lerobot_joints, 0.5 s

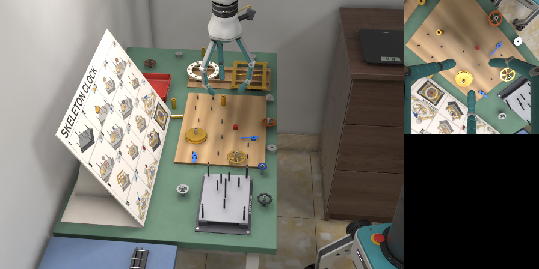R joints 115 43 -113 91 -75 82 133, 558 -179 155, -1 0 -100, -1 100 0, 66, tips 0 -38 200, 35 20 200, -35 20 200. Torso joints 309. Base. Camera 770 931 946, -10 -76 -65, -99 15 -2
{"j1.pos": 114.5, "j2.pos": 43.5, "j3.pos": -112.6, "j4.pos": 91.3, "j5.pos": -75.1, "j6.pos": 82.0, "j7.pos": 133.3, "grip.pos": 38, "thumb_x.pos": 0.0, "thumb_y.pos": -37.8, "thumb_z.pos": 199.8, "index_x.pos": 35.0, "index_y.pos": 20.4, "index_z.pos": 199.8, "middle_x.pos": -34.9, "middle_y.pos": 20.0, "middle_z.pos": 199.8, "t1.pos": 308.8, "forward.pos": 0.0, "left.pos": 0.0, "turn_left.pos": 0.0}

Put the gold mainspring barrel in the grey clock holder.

{"j1.pos": 106.2, "j2.pos": 36.0, "j3.pos": -113.1, "j4.pos": 78.1, "j5.pos": -77.0, "j6.pos": 77.2, "j7.pos": 127.6, "grip.pos": 14, "thumb_x.pos": 0.0, "thumb_y.pos": -19.1, "thumb_z.pos": 199.8, "index_x.pos": 14.9, "index_y.pos": 8.8, "index_z.pos": 199.8, "middle_x.pos": -14.7, "middle_y.pos": 8.4, "middle_z.pos": 199.8, "t1.pos": 308.8, "forward.pos": 0.0, "left.pos": 0.0, "turn_left.pos": 0.0}
